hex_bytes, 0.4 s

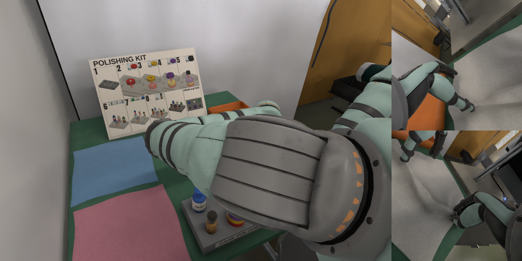R 333 509 425, -1 100 0, 72 0 69, 0, tips 14 37 102, 18 49 105, 3 48 104. L 272 501 578, 1 100 -1, -71 0 -70, 76, tips 13 5 104, 18 -84 105, 3 -83 106. Base. Camera 532, 0 58 82, 100 0 0

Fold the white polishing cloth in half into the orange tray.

7F98087767FE7F782AFFF80080080080080080080080080082182A8258008008000FD800800800800800800800800800800800800
